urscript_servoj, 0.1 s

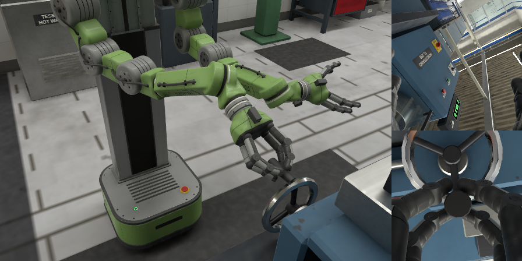R joints -22 30 43 37 143 60 105, 804 28 966, 89 6 -45, 0 99 13, 2, tips 18 -11 147, 18 8 145, -18 10 147, -18 -11 147. L joints 3 2 70 25 69 97 110, 584 473 945, 12 99 -12, -83 17 53, 126, tips 18 74 147, 18 -74 147, -18 -74 147, -18 74 147. Torso joints 567. Camera 1173 -374 1437, -71 39 -58, 48 88 0
servoj([-0.3885, 0.5267, 0.7557, 0.6534, 2.4912, 1.0478, 1.8288]) # right
rq_move(250) # right
set_thumb([0.018, -0.011, 0.147]) # right
set_index([0.018, 0.008, 0.145]) # right
set_middle([-0.018, 0.010, 0.147]) # right
set_ring([-0.018, -0.011, 0.147]) # right
servoj([0.0565, 0.0419, 1.2146, 0.4315, 1.2001, 1.6893, 1.9201]) # left
rq_move(0) # left
set_thumb([0.018, 0.074, 0.147]) # left
set_index([0.018, -0.074, 0.147]) # left
set_middle([-0.018, -0.074, 0.147]) # left
set_ring([-0.018, 0.074, 0.147]) # left
set_torso([0.567])

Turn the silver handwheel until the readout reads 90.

servoj([-0.3961, 0.4803, 0.7896, 0.6848, 2.4824, 1.0741, 1.8190]) # right
rq_move(237) # right
set_thumb([0.018, -0.015, 0.147]) # right
set_index([0.018, 0.012, 0.145]) # right
set_middle([-0.018, 0.015, 0.147]) # right
set_ring([-0.018, -0.015, 0.147]) # right
servoj([0.0559, 0.0429, 1.2138, 0.4312, 1.1992, 1.6905, 1.9201]) # left
